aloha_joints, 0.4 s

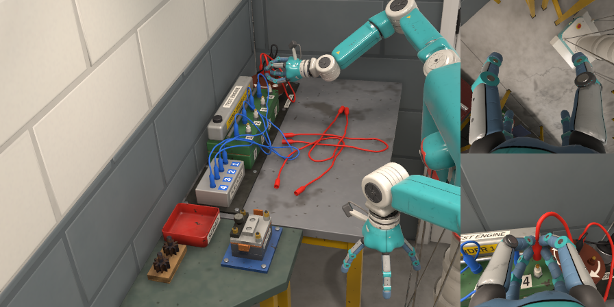R joints 54 100 -79 107 -15 -45 -99, 545 -613 986, 91 -39 -16, -38 -59 -71, 14, tips 0 -11 122, 11 0 122, 0 16 122, -16 0 122. L joints 120 97 -111 132 -71 78 -39, 328 346 984, 0 -1 -100, -1 -100 1, 126, tips 0 73 123, 73 0 123, 0 -73 123, -73 0 123. Torso joints 386. Base. Camera 528 1243 1881, 8 -83 -55, -100 -4 -9
[2.098, 1.691, -1.930, 2.309, -1.240, 1.361, -0.676, 1.00, 0.000, 0.073, 0.123, 0.073, 0.000, 0.123, 0.000, -0.073, 0.123, -0.073, 0.000, 0.123, 0.946, 1.752, -1.371, 1.874, -0.255, -0.783, -1.727, 0.11, 0.000, -0.011, 0.122, 0.011, 0.000, 0.122, 0.000, 0.016, 0.122, -0.016, 0.000, 0.122, 0.386, 0.000, 0.000, 0.000]

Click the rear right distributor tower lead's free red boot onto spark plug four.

[2.098, 1.690, -1.930, 2.309, -1.240, 1.361, -0.676, 1.00, 0.000, 0.073, 0.123, 0.073, 0.000, 0.123, 0.000, -0.073, 0.123, -0.073, 0.000, 0.123, 0.988, 1.738, -1.439, 1.865, -0.293, -0.801, -1.696, 0.00, 0.000, 0.002, 0.114, -0.009, 0.000, 0.109, 0.000, -0.004, 0.111, 0.005, 0.000, 0.110, 0.387, 0.000, 0.000, 0.000]
